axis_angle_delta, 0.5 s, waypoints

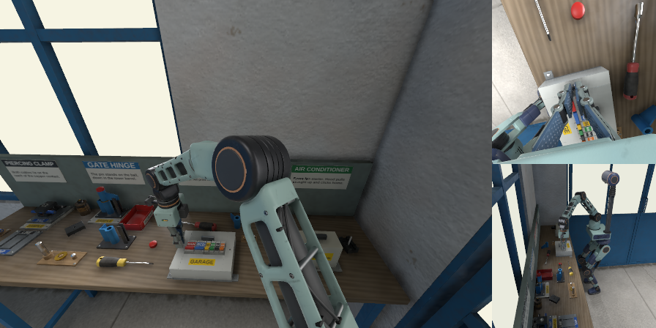R 452 366 958, 0 -1 -100, 100 -5 0, 8. Base. Camera 11 133 1505, 89 -2 -47, -2 -100 0

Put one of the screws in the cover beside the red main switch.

position: 0.0 0.0 -0.7; gripper: 0.0
base: 0.0 0.0 0.0
